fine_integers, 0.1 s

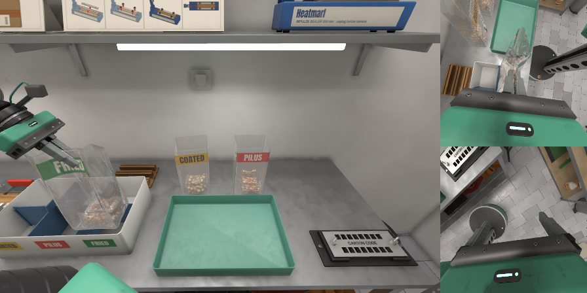R 330 -467 1127, 15 -1 -99, 1 -100 1, 110. L 281 512 1163, 25 -50 -83, -89 -45 0, 3. Base. Head 26 34. Camera 131 39 1440, 74 36 -57, 44 -90 0
33047,-46667,112662,31217,144,2305,11000,28139,51250,116306,23330,-14284,7193,274,0,0,0,4514,6005

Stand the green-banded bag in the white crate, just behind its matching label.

33030,-46648,112680,31225,142,2308,11000,28241,51056,114033,23331,-14283,7205,456,-2,-1,-3,4507,6005
